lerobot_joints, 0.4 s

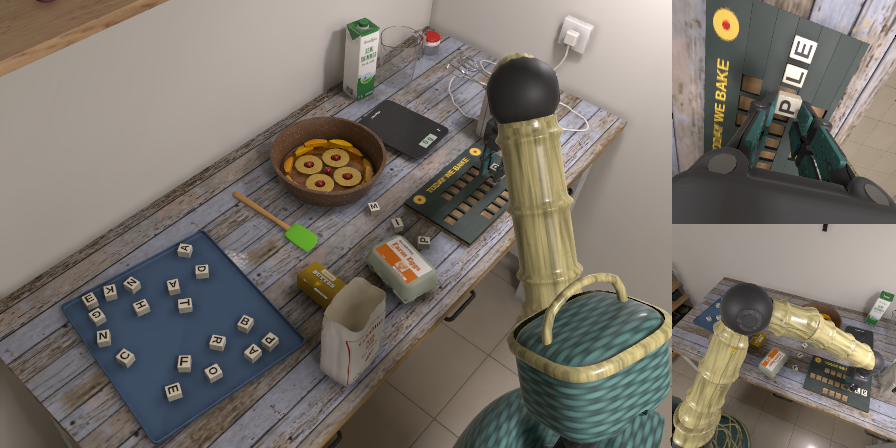R joints 149 18 -63 102 25 -51 21, 424 -798 70, 0 0 -100, -99 17 0, 27. Torso joints 481. Base. Camera 147 506 1217, 33 -59 -74, -85 -52 4
{"j1.pos": 149.4, "j2.pos": 18.1, "j3.pos": -62.7, "j4.pos": 101.7, "j5.pos": 25.3, "j6.pos": -51.2, "j7.pos": 20.7, "grip.pos": 24, "t1.pos": 480.9, "forward.pos": 0.0, "left.pos": 0.0, "turn_left.pos": 0.0}

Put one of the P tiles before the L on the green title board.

{"j1.pos": 148.9, "j2.pos": 18.3, "j3.pos": -62.4, "j4.pos": 102.0, "j5.pos": 25.8, "j6.pos": -50.6, "j7.pos": 21.1, "grip.pos": 0, "t1.pos": 480.8, "forward.pos": 0.0, "left.pos": 0.0, "turn_left.pos": 0.0}
